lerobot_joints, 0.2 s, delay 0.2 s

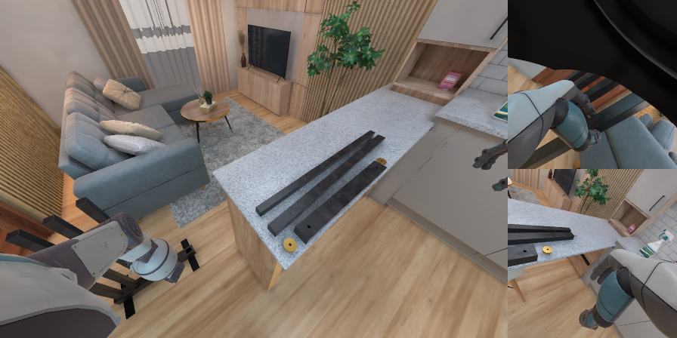R joints 90 70 -56 88 70 -62 17, 802 -549 1000, 0 -1 -100, 100 0 0, 75, tips 22 10 153, 30 105 155, 6 106 155. L joints 59 38 -131 53 -145 95 90, 303 720 465, 55 84 -1, 84 -55 0, 24, tips 22 -34 153, 31 -77 154, 6 -78 154. Torso joints 437. Base. Head 20 46. Camera 212 28 1393, 65 24 -72, 34 -94 0
{"right_j1.pos": 90.3, "right_j2.pos": 69.7, "right_j3.pos": -56.3, "right_j4.pos": 88.2, "right_j5.pos": 70.2, "right_j6.pos": -62.1, "right_j7.pos": 16.8, "right_grip.pos": 63, "right_thumb_x.pos": 21.5, "right_thumb_y.pos": 10.3, "right_thumb_z.pos": 153.2, "right_index_x.pos": 29.9, "right_index_y.pos": 105.1, "right_index_z.pos": 154.8, "right_middle_x.pos": 5.9, "right_middle_y.pos": 105.7, "right_middle_z.pos": 154.6, "left_j1.pos": 59.0, "left_j2.pos": 37.8, "left_j3.pos": -131.2, "left_j4.pos": 52.5, "left_j5.pos": -144.6, "left_j6.pos": 94.9, "left_j7.pos": 90.1, "left_grip.pos": 20, "left_thumb_x.pos": 21.7, "left_thumb_y.pos": -33.7, "left_thumb_z.pos": 152.9, "left_index_x.pos": 30.9, "left_index_y.pos": -77.1, "left_index_z.pos": 154.2, "left_middle_x.pos": 5.9, "left_middle_y.pos": -78.1, "left_middle_z.pos": 154.5, "t1.pos": 437.5, "forward.pos": 0.0, "left.pos": 0.0, "turn_left.pos": 0.0, "pan.pos": 20.0, "tilt.pos": 46.0}

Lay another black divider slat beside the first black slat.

{"right_j1.pos": 90.2, "right_j2.pos": 69.7, "right_j3.pos": -56.3, "right_j4.pos": 88.1, "right_j5.pos": 70.3, "right_j6.pos": -61.9, "right_j7.pos": 16.7, "right_grip.pos": 63, "right_thumb_x.pos": 21.4, "right_thumb_y.pos": 11.1, "right_thumb_z.pos": 153.3, "right_index_x.pos": 29.9, "right_index_y.pos": 105.1, "right_index_z.pos": 154.8, "right_middle_x.pos": 5.9, "right_middle_y.pos": 105.3, "right_middle_z.pos": 154.7, "left_j1.pos": 71.9, "left_j2.pos": 46.8, "left_j3.pos": -134.8, "left_j4.pos": 75.3, "left_j5.pos": -146.2, "left_j6.pos": 101.4, "left_j7.pos": 87.3, "left_grip.pos": 7, "left_thumb_x.pos": 25.6, "left_thumb_y.pos": -70.8, "left_thumb_z.pos": 138.9, "left_index_x.pos": 29.4, "left_index_y.pos": -52.4, "left_index_z.pos": 144.2, "left_middle_x.pos": 6.5, "left_middle_y.pos": -63.3, "left_middle_z.pos": 148.4, "t1.pos": 437.9, "forward.pos": -0.1, "left.pos": 0.0, "turn_left.pos": 0.0, "pan.pos": 20.0, "tilt.pos": 46.0}
